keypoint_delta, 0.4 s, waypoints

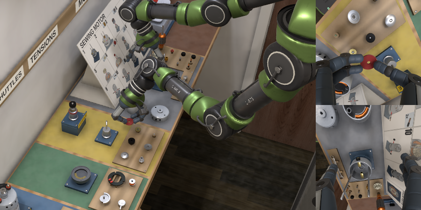R 45 1313 1568, 0 100 0, -92 0 39, 126, tips 0 -75 146, 12 74 147, -12 74 147. L -8 1358 1289, -5 100 -3, -90 -6 -44, 18, tips 0 18 130, 12 -17 130, -12 -17 130. Camera 1441, 5 70 71, 100 -7 0

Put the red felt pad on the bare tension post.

R500500500 L427488495511500506485499493t500494497i500503499m500503499
